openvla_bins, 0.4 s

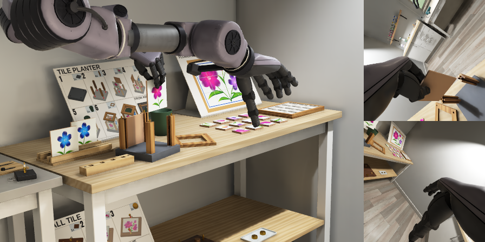R 173 -29 1171, 38 85 36, 44 -51 74, 96, tips 15 -12 123, 26 105 124, 5 106 125, -16 106 122, -40 102 103. L -81 -118 1786, 35 82 45, -75 -4 66, 0, tips 15 -38 123, 21 -53 125, 5 -51 125, -12 -42 56, -28 -39 51. Base. Camera 494, -3 -98 -21

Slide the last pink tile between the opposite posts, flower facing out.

128 128 128 128 128 128 255 128 128 128 128 128 128 128 128 128 128 128 128 128 128 128 134 141 129 128 128 128 0 128 128 128 128 128 128 128 128 128 128 128 128 128 128 128 128 128 128
